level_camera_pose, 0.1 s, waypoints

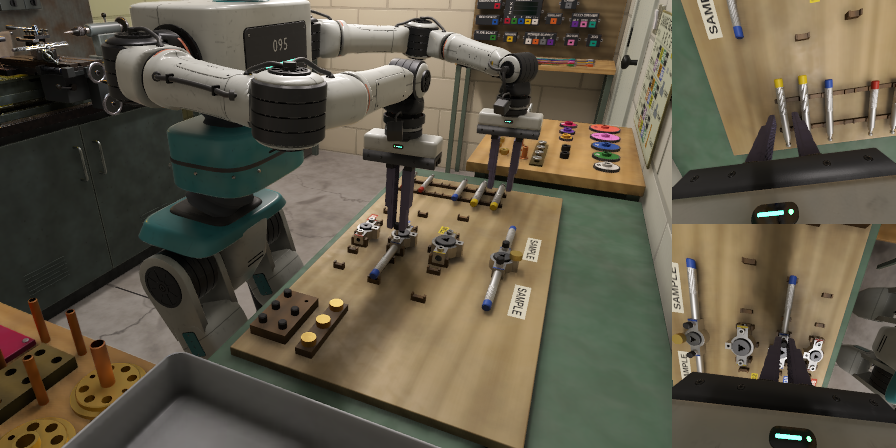R 114 401 815, 0 100 0, -90 0 43, 12. L 381 421 1054, 0 100 0, -90 0 43, 30. Base. Camera 483, 0 45 90, 100 0 0
R529600454500600500410500543012 L595605513500600500410500543030 B500500500

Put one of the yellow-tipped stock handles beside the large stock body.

R529601454500600500410500543007 L595607513500600500410500543030
